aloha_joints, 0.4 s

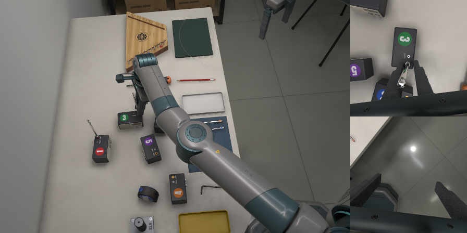R joints 98 39 -84 70 -88 103 -148, 721 -334 212, 0 0 -100, 0 -100 0, 128. L joints 90 12 -97 30 83 -86 -90, 851 274 72, 7 22 -97, 94 -33 0, 23. Torso joints 629. Camera 228 550 1126, 41 -30 -86, -64 -77 -4
[1.576, 0.202, -1.689, 0.522, 1.444, -1.509, -1.579, 0.18, 1.712, 0.674, -1.458, 1.230, -1.535, 1.795, -2.575, 1.00, 0.629]

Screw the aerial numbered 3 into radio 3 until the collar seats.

[1.570, 0.166, -1.686, 0.449, 1.440, -1.519, -1.557, 0.00, 1.712, 0.675, -1.458, 1.230, -1.535, 1.795, -2.576, 1.00, 0.629]
